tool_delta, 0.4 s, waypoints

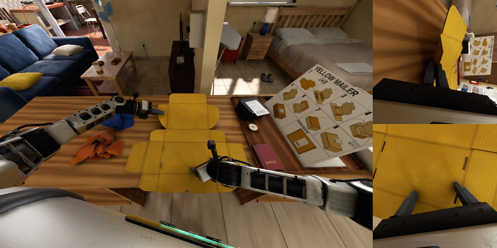R 70 530 214, -23 86 46, 90 0 44, 88. L -135 474 476, 80 53 28, 60 -75 -28, 6. Base. Head 14 50. Camera 1348, 0 76 65, 100 0 0

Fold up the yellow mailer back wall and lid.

R493499508500498500501 L460567440461527574502 B500500500 E499500
